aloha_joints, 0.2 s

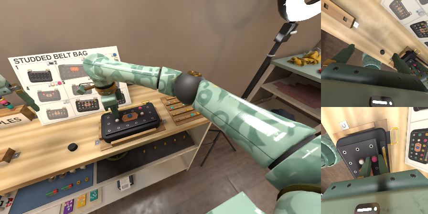R joints 95 -1 -78 61 119 -119 10, 574 25 911, 0 1 -100, 100 0 0, 21. L joints 104 47 -73 84 143 -139 111, 563 309 1020, 0 0 -100, 35 -94 0, 110. Torso joints 244. Base. Camera 183 -30 1282, 67 -27 -70, -37 -93 0
[1.810, 0.819, -1.270, 1.467, 2.494, -2.433, 1.945, 1.00, 1.664, -0.010, -1.369, 1.057, 2.076, -2.074, 0.179, 0.20, 0.244, 0.000, 0.000, 0.000]

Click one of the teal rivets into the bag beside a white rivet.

[1.811, 0.820, -1.270, 1.469, 2.495, -2.433, 1.946, 1.00, 1.690, -0.004, -1.367, 1.066, 2.112, -2.098, 0.198, 0.20, 0.244, 0.000, 0.000, 0.000]
